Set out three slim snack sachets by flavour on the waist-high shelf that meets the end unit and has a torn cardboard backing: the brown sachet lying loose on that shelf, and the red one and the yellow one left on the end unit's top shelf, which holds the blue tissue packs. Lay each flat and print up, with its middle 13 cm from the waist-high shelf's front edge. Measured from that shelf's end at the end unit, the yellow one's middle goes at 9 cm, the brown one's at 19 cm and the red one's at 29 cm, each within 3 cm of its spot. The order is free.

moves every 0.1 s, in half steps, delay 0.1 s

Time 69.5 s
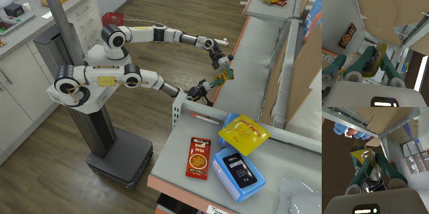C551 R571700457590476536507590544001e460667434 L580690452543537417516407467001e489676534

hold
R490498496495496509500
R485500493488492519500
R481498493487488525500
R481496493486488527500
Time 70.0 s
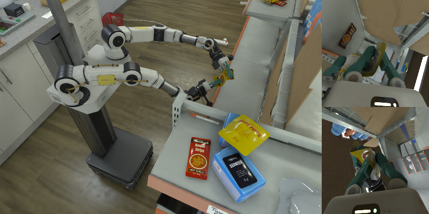C551 R570700457591481538501591541001e460662434 L580690452543537417516407467001e489677534

R482494491486486527500
R484494492486486527500
R485494491486488527500
R484494492485488528500
R483492489485488528500
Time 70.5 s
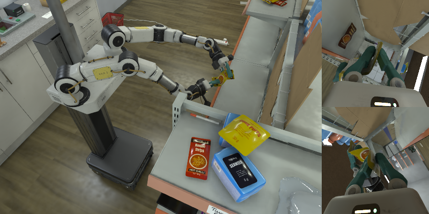C551 R567699455587506548478593529001e459648434 L580690452543537417516407467001e489677534

R483492489488488528500
R485490491488488528500
R486490492487488525500 L498496499500500500526
R491492492489492517500
R493496496
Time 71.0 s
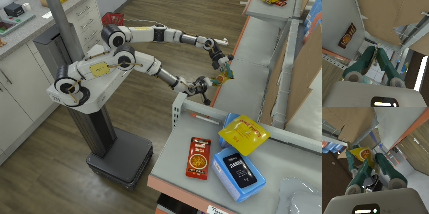C551 R564698453578531554455588516001e457639433 L580690452543537417516407467001e490677534

L496498500
hold
hold
hold
hold
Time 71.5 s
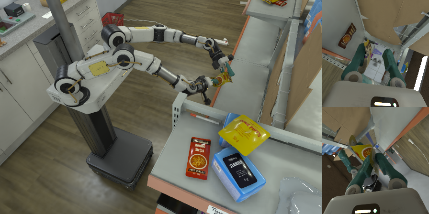C551 R564698452576535554452586513001e457639433 L580690452543537417516407467032e490677534

hold
hold
L494496499
L489496498
L482494498
